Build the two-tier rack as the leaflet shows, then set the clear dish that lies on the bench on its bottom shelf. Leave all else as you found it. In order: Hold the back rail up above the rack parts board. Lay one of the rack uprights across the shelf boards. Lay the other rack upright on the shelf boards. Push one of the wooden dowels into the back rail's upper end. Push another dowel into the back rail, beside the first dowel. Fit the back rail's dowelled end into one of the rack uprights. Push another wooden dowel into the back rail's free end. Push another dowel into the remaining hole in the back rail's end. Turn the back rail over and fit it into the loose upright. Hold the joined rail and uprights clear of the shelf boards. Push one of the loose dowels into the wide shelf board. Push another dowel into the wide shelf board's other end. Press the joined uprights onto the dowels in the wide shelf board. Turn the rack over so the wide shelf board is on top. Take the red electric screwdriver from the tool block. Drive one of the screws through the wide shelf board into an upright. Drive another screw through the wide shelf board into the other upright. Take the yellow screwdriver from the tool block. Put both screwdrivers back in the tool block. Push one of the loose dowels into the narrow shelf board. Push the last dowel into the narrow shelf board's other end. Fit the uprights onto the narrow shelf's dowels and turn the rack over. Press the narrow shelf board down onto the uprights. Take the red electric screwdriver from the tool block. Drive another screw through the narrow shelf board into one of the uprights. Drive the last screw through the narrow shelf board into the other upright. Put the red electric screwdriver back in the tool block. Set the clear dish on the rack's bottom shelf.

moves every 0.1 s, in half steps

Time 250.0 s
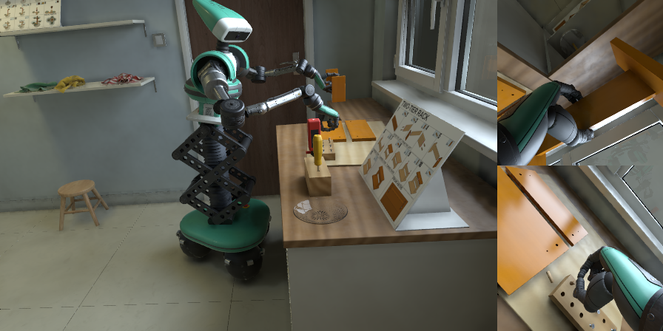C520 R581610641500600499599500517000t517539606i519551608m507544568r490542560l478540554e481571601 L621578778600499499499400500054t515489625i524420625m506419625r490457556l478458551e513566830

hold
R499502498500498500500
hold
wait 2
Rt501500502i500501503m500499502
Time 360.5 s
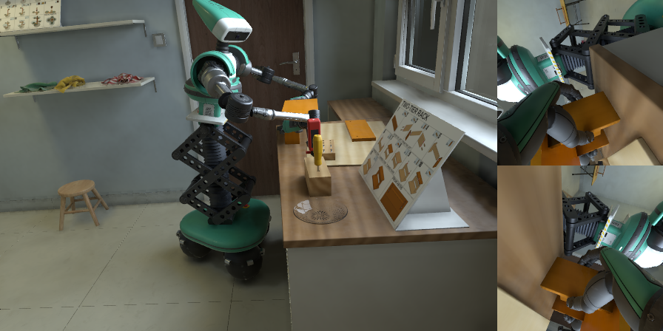C520 R543613670514544589401499516064t514507624i522585625m506586624r490543556l478541551e487565601 L554613737485544411599502484063t514493624i523415626m506415625r490457556l478458551e523566822

Rt500512500i500494500m500494500 Lt500487500i500506500m500506500
Rt501500500i500501500m500501500 Lt500501500i500499500m500499500
Rt501500500i500502500 Li501498500
R500504500t501499500i500502500m500502500 Lt501501500i501498500m500498500
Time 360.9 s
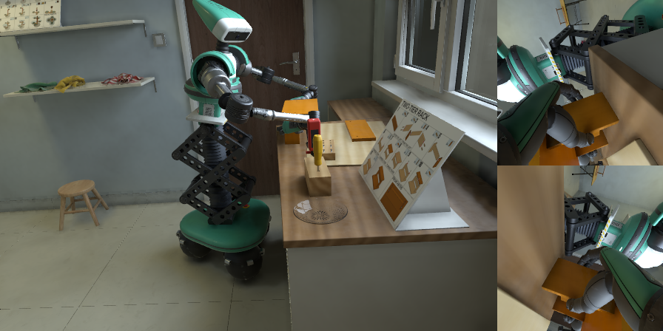C520 R543614670513544589401499516068t513504624i522587625m505587625r490543556l478541551e487566601 L554614737485544412599501484068t513496624i523413626m506413625r490457556l478458551e523566822

Rt501499500i500502500m500502500 Lt501501500i500498500m500498500
Rt501496499i500505500m500506500r500499501l500499501 Lt501505499i500495500m500494500r500501501l500501501
Rt501491499i501511500m501511500r500499502l501497503 Lt501510499i500489500m501490500r500501502l500500503
Rt501491500i501511500m501511500r500498506l500498505 Lt501509500i500489500m501490500r500502506l500501504
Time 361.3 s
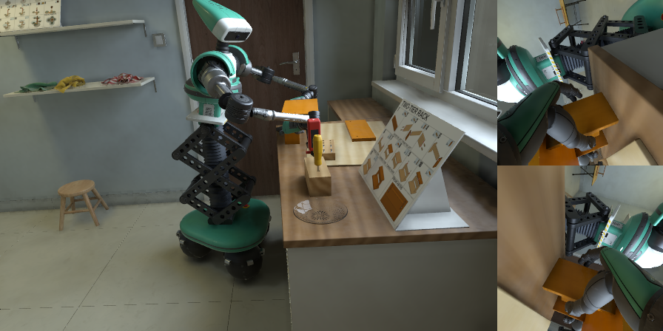C520 R543614670514544589401499516084t514498624i523596626m506596625r490542558l479539553e487566601 L554614737485544412599501484085t515503624i523403626m506404625r490458558l478458553e523566822

Rt501495501i501506500m501506501r500499504 Lt501504500i500494499m500495500r500501504l501503504
Ri501500500m500500501l500500502 Lt500500501i501500500m500499500l501502505
Rt501501500i500498500m500498500r500498503l500501503 Li500502500r500502503
Lt500499500r500502503
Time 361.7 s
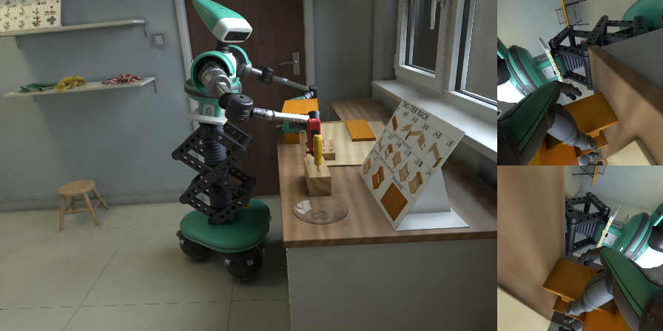C520 R543614670514544589401499516088t515495624i524598626m506598625r490539563l478539557e487566601 L554614737485544412599501484089t515505624i524402625m506401625r490460563l478461558e523566822

Rt500501500r500499503l501500502 Li500501500r500501503l501500502
Rl501500501
Rr500501501 Lr500499501
Rr500501501l500500501 Lr500499501
Rr500501501 Lr500499501
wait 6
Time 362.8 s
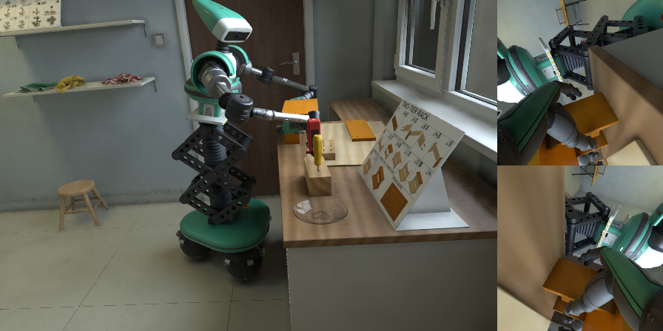C520 R543614670514544589401499516088t515496624i523598626m506598625r490540566l478539559e487566601 L554614737485544412599501484088t515505624i524402625m506401625r490460566l479461560e523566822

R497500487 L502500512
R496498473 L504500527
R493494457 L507496543
R491490451 L506490552
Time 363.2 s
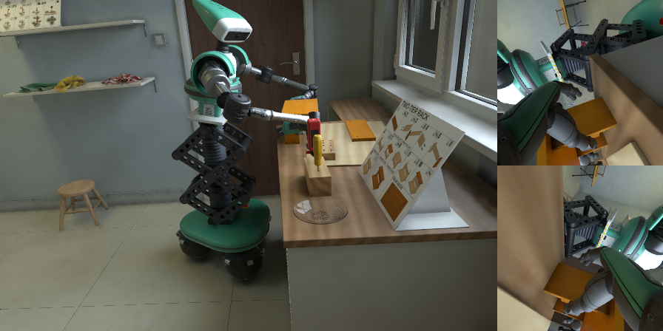C520 R542614663514544589401499516088t515496624i523598626m506598625r490540566l478539559e485565600 L555613743485544412599501484088t515505624i524402625m506401625r490460566l479461560e522565824

R491486448 L507486553
R492484452 L506484549
R496490470 L505488529
hold
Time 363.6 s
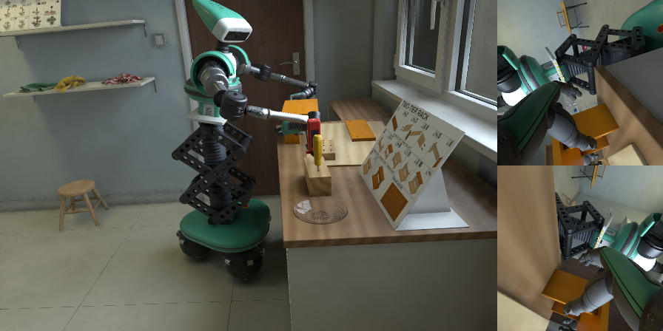C520 R541611655514544589401499516088t515496624i523598626m506598625r490540566l478539559e482562597 L556611752486544412599501484088t515505624i524402625m506401625r490460566l479461560e519562827

L500500500
hold
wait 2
R500494500 L500494500
R500480500499500498500e495490504 L500482500e495492497
